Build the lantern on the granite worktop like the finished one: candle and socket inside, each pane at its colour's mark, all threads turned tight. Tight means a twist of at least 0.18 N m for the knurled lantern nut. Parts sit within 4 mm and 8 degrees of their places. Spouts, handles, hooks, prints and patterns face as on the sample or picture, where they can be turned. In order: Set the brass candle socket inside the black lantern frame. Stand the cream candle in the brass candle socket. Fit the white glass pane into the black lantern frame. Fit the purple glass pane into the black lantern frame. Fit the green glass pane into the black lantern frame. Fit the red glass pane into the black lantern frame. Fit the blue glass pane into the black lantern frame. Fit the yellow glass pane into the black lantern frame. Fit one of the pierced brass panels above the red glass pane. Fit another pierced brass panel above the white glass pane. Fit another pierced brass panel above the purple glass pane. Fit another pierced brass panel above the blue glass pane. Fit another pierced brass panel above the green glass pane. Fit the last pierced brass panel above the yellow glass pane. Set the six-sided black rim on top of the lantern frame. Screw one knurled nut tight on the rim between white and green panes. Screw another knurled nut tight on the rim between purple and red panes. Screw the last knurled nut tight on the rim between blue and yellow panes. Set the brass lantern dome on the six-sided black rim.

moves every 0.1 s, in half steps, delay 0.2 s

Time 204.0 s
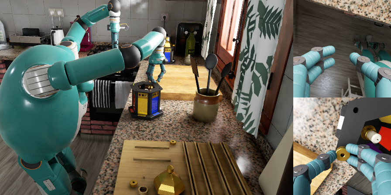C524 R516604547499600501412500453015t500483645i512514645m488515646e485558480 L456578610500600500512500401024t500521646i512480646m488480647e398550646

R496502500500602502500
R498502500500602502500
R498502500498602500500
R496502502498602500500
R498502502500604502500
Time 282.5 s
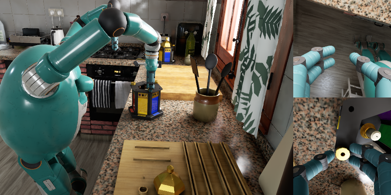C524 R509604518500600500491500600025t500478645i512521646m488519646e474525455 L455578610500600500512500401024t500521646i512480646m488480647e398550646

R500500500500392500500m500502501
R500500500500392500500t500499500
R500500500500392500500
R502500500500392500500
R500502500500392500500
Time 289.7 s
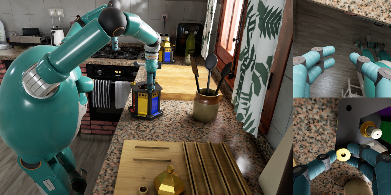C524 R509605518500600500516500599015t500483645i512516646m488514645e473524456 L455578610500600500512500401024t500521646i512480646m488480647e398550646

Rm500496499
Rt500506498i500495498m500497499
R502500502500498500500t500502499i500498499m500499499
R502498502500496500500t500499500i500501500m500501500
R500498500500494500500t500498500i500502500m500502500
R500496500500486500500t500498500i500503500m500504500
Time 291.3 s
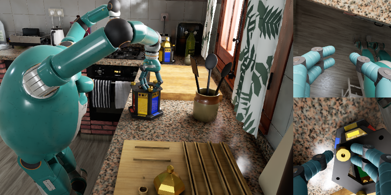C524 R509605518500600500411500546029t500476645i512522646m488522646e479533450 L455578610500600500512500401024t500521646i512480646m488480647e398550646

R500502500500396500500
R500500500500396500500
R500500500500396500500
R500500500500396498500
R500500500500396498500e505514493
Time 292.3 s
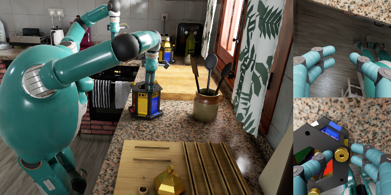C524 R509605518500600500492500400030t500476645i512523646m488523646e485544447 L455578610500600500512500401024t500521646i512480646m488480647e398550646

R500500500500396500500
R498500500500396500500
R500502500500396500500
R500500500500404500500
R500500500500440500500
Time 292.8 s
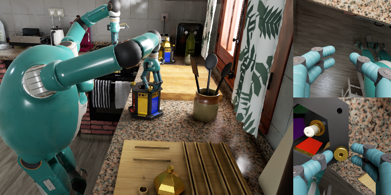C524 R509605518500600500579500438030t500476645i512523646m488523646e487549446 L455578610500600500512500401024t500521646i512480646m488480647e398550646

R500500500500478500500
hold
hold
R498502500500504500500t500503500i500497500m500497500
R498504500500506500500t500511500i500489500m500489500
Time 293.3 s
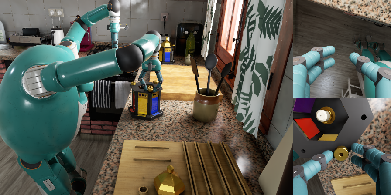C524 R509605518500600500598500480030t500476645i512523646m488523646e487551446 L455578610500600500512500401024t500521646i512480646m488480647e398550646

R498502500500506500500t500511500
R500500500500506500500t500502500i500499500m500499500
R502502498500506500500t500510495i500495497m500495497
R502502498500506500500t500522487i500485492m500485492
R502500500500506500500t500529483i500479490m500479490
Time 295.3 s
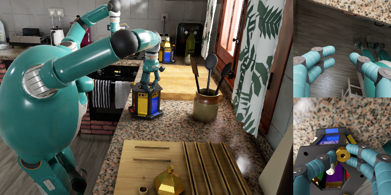C524 R509606518500600500421500438013t500484644i512514645m488513645e483540448 L455578610500600500512500401024t500521646i512480646m488480647e398550646

R498498496498612500500
R498498496498604500500
R498498496500566502500
R500500500500488500500
hold
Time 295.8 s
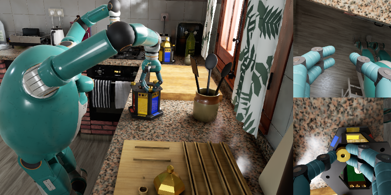C524 R509606518501600499406501533013t500484644i512514645m488514645e480534450 L456578610500600500512500401024t500521646i512480646m488480647e398550646

hold
R498500498
hold
R498500498500502500500
R498500498500520500500
R498500498500536500500
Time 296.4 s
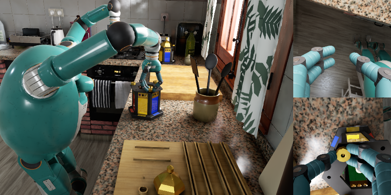C524 R509606518501600500404501528013t500484644i512515645m488513645e480534450 L455578610500600500512500401024t500521646i512480646m488480647e398550646

R498500498500530500500
hold
hold
R498500500500510500500
R498500500500516500500
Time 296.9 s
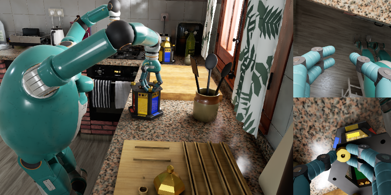C524 R509606518500600500411501545012t500484644i512514645m488514645e480533450 L455578610500600500512500401024t500521646i512480646m488480647e398550646

R498500500500512500500
hold
R500500500500500500500
hold
hold
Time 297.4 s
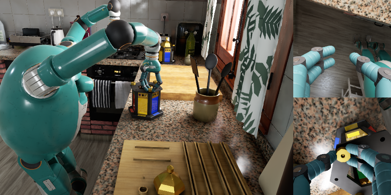C524 R509606518500600500414500551012t500484644i512514645m488514645e479533451 L455578610500600500512500401024t500521646i512480646m488480647e398550646

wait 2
R500500500500498500500t500523489i500483493m500483493
R500498500500496500500t500509497i500493498m500493498
R500498500500496500500t500499500i500501500m500501500
R500498500500496500500t500498500i500502500m500502500
R500500500500494500500t500497500i500503500m500503500
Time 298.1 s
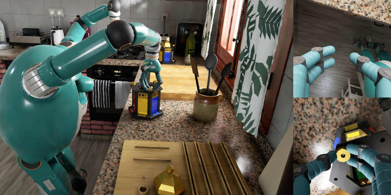C524 R509605518500600500413500549013t500484644i512514645m488514645e480533450 L455578610500600500512500401024t500521646i512480646m488480647e398550646

R500496500t500497500i500503500m500503500
R500478500500504500500t500492500i500509500m500509500
R499458494500512500500t500493501i500510501m500511501
R503450464500510498500i500507501m500508501
R509456431m500504501
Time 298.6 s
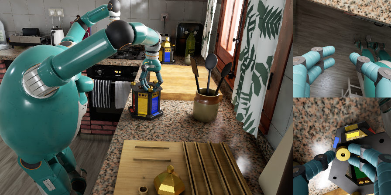C524 R509604518500600500412500547024t500479644i512519646m488519645e479533450 L455578610500600500512500401024t500521646i512480646m488480647e398550646

R513482402500500502500t500499500
R513508386t500499500
R515522382
R513522382e473514408
R513522382e468516415
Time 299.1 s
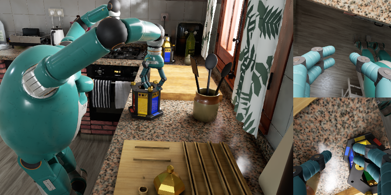C524 R511596501500600500414500550036t500474645i512526646m488527646e475531433 L455578610500600500512500401024t500521646i512480646m488480647e398550646

R513520384e468520419
R515520384500500502500e465524425
R515524382e465528431
R515520382e460524436
R513520382
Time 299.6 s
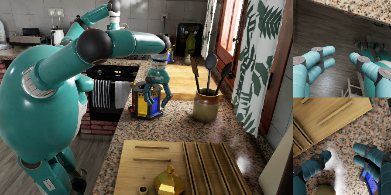C524 R514602466499600501414499550036t500473645i512526646m488527646e466536409 L455578610500600500512500401024t500521646i512480646m488480647e398550646

R513520382500500500500
R515522382
R515522384
R515520384500498502500
R515520384
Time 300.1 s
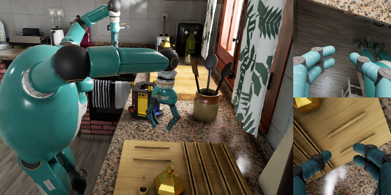C524 R518608433498600501414498550036t500473645i512526646m488527646e455544393 L455578610500600500512500401024t500521646i512480646m488480647e398550646

R513520388e480512484
R511516407
R509510431
R505506463
R501502488
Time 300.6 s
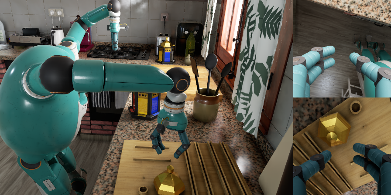C524 R522613403497600502413497550036t500473645i512526646m488527646e450549388 L455578610499600500512500401024t500521646i512480646m488480647e398550646

hold
hold
hold
hold
R504522502t500504500i500495500m500495500
R506544501498500500500
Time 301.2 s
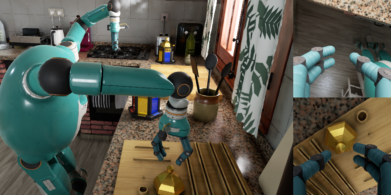C524 R522614398498600502413497550036t500473645i512526646m488527646e449549387 L455578610500600500512500401024t500521646i512480646m488480647e398550646

R504548502t500504500m500495500
R502538500t500504500i500495500m500495500
R500520500t500504500i500495500m500495500
R500506500t500504500i500495500m500495500
R500500500t500504500i500495500m500495500
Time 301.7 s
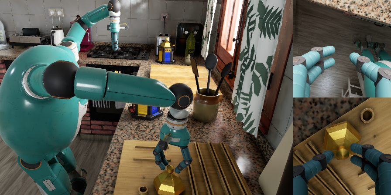C524 R523623398497600501413497550027t500477645i512521646m488521646e452552387 L455578610500600500512500401024t500521646i512480646m488480647e398550646

Rt500504500i500495500m500495500
Rt500504500i500495500m500495500
Rt500499500i500495500m500495500
Rt500503499i500497499m500498499
Rt500511496i500492497m500493497
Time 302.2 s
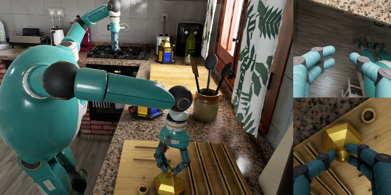C524 R523624398497600501413497550015t500482646i512514647m488514647e452552387 L455578610500600500512500401024t500521646i512480646m488480647e398550646

Rt500519492i500488495m500489495
Rt500520491i500487494m500487494
R500496500i500486494m500486494
R498478504
R498458516i500486494
R493452553
R487452590e505476514
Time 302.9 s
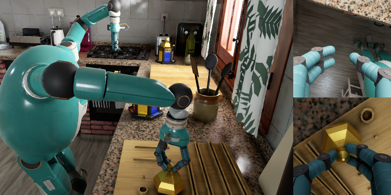C524 R523621399498600501413497550011t500485645i512513646m488513646e451552387 L455578610500600500512500401024t500521646i512480646m488480647e398550646

R485454612e512474519
R483456618e516472525
R483458620e525472532
R483456620e526470536
R481458618502498502500e530474539
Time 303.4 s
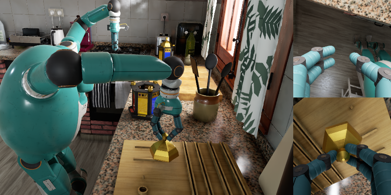C524 R519609425498600500413498550011t500485645i512513646m488513646e453545391 L455578610500600500512500401024t500521646i512480646m488480647e398550646

R481458618e531468547
R483456618
R483456618
R483462618
R483458618
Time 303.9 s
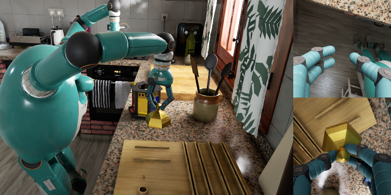C524 R514597458498600501413498549011t500485645i512513646m488513646e461537403 L455578610500600500512500401024t500521646i512480646m488480647e398549646

R483456618e526468580
R483458618500498500500e520466586
R483462618e519470595
R483466620
R482478622
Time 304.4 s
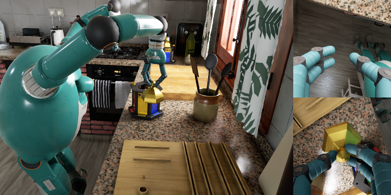C524 R510586491497600500412498548011t500485645i512513646m488513646e470528425 L455578610499600500512500401024t500521646i512480646m488480647e398550646

R482486624502498500500
R482492622
R483500614
R488514586
R493524553
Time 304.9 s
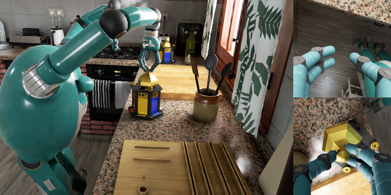C524 R505581524497600500412497547011t500485645i512513646m488513646e474525454 L455578610500600500512500401024t500521646i512480646m488480647e398550646

R498518522
hold
R500500498
hold
hold
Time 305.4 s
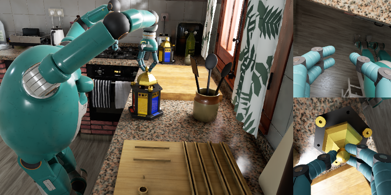C524 R504585535497600501412497547011t500485645i512513646m488513646e475528466 L455578610500600500512500401024t500521646i512480646m488480647e398550646

R500506500
R500514498
R500518498
R500516498
R500520500500498502500
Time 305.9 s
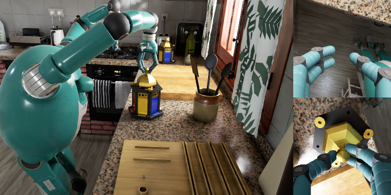C524 R504587534497600501412497547011t500485645i512513646m488513646e475528465 L455578610500600500512500401024t500521646i512480646m488480647e398550646

R500520500
R500514500500500500500
hold
hold
R500504500t500509496i500493497m500493497
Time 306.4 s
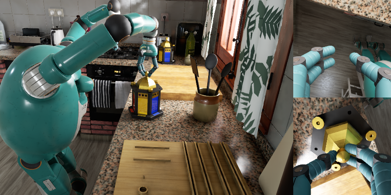C524 R504591534497600501412497547011t500485645i512513646m488513646e477530465 L455578610500600500512500401024t500521646i512480646m488480647e398550646

Rt500500501i500499500m500499500
R500502500t500498500i500501500m500501500
Rt500497500i500503500m500503500
R500500500t500497500i500504500m500504500
R500498500t500492500i500510500m500510500
R500486500t500484500i500518500m500518500
R498472498t500481500i500520500m500520500
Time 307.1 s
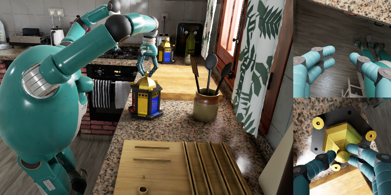C524 R504591534497600501412497547019t500481645i512516646m488517646e477530465 L455578610500600500512500401024t500521646i512480646m488480647e398550646

R489452491t500486500e483474496
R476440480
R450456457
R428480437
R417496428
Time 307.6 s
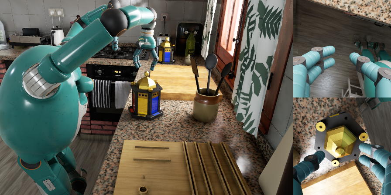C524 R500580531497600501412497547058t500462645i512537646m488537646e473525463 L455578610500600500512500401024t500521646i512480646m488480647e398550646

R417500428
R417500430
R419500435
R434500444e468486443
R452500458
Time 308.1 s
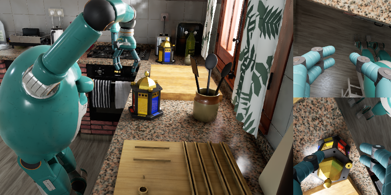C524 R477579512498600501412497547059t500461645i512537646m488538646e466517440 L455578610500600499512500401024t500521646i512480646m488480647e398550646

R474500478
hold
hold
hold
hold
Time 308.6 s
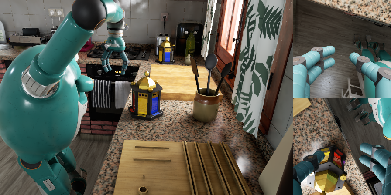C524 R469579505497600501412497547059t500461645i512537646m488538646e460515430 L455578610500600500512500401024t500521646i512480646m488480647e398550646

hold
hold
hold
hold
hold
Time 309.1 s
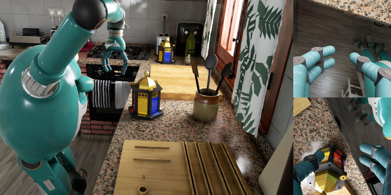C524 R469579505497600501412497547059t500461645i512537646m488538646e460515430 L455578610500600500512500401024t500521646i512480646m488480647e398550646

hold
hold
hold
hold
hold
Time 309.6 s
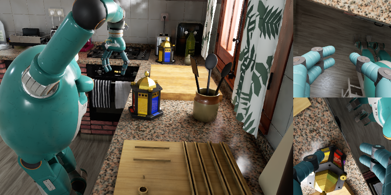C524 R469579505497600501412497547059t500461645i512537646m488538646e460515430 L455578610500600500512500401024t500521646i512480646m488480647e398550646

done
